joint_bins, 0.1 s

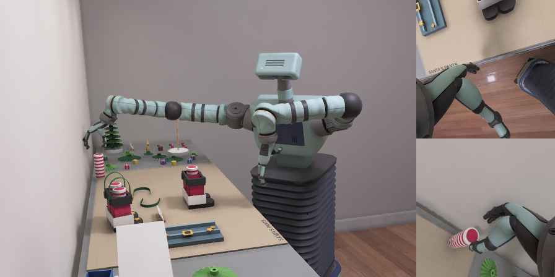R joints 69 89 -37 53 89 -86 64, 575 -692 154, -1 0 -100, 58 -81 0, 60, tips 13 3 104, 18 76 105, 3 76 105. L joints 118 51 -89 85 151 -112 79, 515 113 135, -71 18 -68, -66 16 73, 81, tips 12 31 89, 18 -110 89, 4 -111 91. Torso joints 124. Base. Camera 1842 672 539, -83 -52 -20, -52 85 -3

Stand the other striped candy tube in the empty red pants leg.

120 129 128 132 127 135 130 189 128 128 128 128 128 128 128 128 128 128 128 128 128 128 128 128 255 128 128 128 128 128 128 128 128 128 128 128 128 128
